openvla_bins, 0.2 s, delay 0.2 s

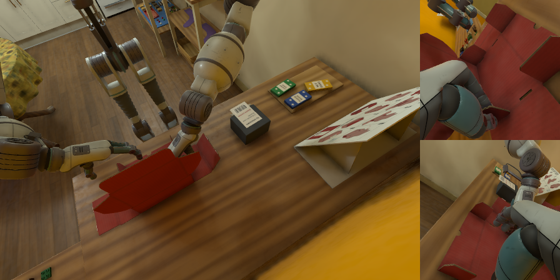R -326 86 656, 18 51 84, 88 -46 9, 119, tips 21 -25 145, 29 141 146, 6 142 147. L -81 109 709, 30 74 60, 84 -51 20, 0, tips 20 -50 153, 25 -67 155, 9 -55 79. Base. Camera 688, -11 -51 -85

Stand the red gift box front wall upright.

128 128 128 128 128 128 255 128 128 128 128 128 128 128 128 128 128 128 128 128 128 128 0 128 128 128 128 128 128 128 128 128 128 128 128
